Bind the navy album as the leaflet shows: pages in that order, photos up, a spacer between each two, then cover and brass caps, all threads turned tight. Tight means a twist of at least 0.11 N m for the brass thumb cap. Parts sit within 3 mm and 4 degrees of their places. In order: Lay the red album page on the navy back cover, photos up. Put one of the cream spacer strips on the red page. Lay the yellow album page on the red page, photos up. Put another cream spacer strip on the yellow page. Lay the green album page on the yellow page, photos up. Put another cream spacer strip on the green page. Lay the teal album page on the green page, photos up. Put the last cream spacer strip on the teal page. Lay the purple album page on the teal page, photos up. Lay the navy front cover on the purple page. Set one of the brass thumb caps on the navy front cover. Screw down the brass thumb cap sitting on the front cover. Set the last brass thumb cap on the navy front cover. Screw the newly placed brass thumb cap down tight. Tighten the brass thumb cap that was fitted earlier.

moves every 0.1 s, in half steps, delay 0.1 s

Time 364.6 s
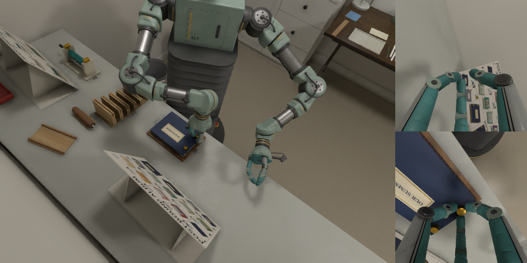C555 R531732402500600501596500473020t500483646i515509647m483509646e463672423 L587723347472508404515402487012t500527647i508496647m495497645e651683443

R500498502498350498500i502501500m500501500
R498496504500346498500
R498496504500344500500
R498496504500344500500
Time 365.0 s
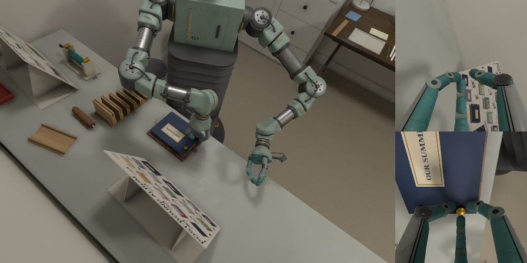C555 R531732402501600500589499545024t500480646i518510647m482510646e463665421 L587723347472508404515402487012t500527647i508496647m495497645e651683443

R498498502498342500500e510466492
R498498502498342500500
R498498502500342500500
R498496502500342500500
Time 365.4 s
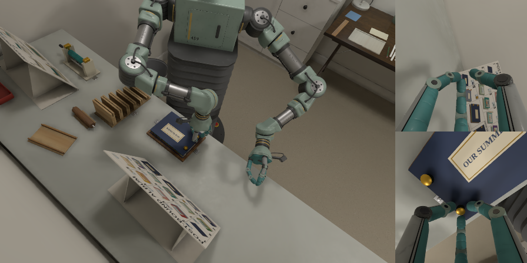C555 R531732402500600500526500596025t500480646i518510647m482510646e464659420 L587723347472508404515402487012t500527647i508496647m495497645e651683443

R498496502500342500500
R498496502500342498500
R498496502500344498500
R498498504500344498500
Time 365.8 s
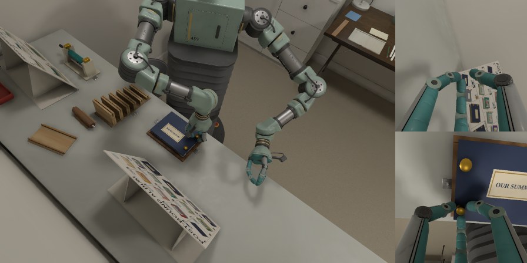C555 R531732402500600500446500584025t500480646i518510647m482510646e465653419 L587723347472508404515402487012t500527647i508496647m495497645e651683443

R498498502500344500500
R498498502498342500500
R500496502498342500500
R500496502500342498500
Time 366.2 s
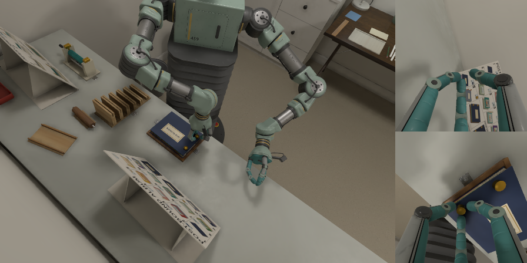C555 R531732402500600500401500517025t500480646i518510647m482510646e467647419 L587723347472508404515402487012t500527647i508496647m495497645e651683443

R498498504500342500500
R498498502500342500500
R498498502500342500500
R498496502500342498500
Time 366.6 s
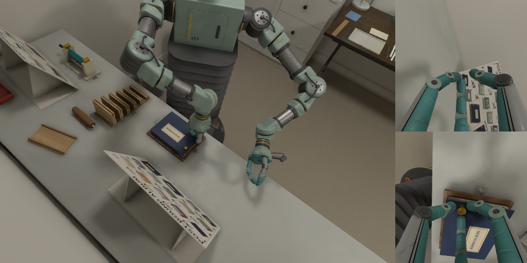C555 R531732402500600500421500438025t500480646i518510647m482510646e469643419 L587723347472508404515402487012t500527647i508496647m495497645e651683443

R498496502500342498500
R498496502500342498500
R498498504500346500500
R498498502498364500500
